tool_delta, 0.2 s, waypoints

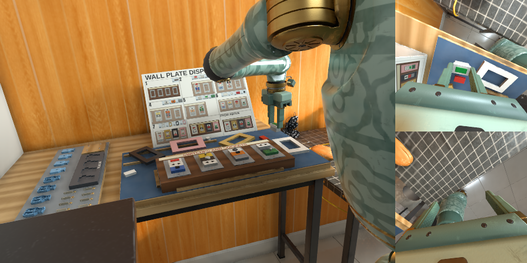R 693 294 825, 0 100 0, 99 0 -12, 110. L 256 339 948, 0 100 1, 39 1 -92, 38. Base. Camera 408, -3 34 94, 100 8 0

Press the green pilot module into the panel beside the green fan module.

R500500500500500500500 L471529488499500468489 B500500500
